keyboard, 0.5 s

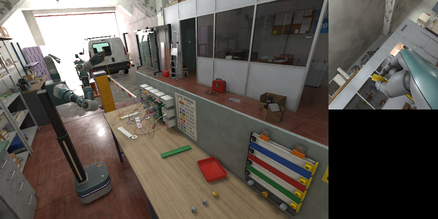R -543 102 1453, 51 -29 81, 76 -29 -58, 2, tips 16 35 124, 16 60 126, 7 45 65, -10 42 57, -21 41 52. Base. Camera 1763, -5 44 90, 99 11 0

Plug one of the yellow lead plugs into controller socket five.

> x2
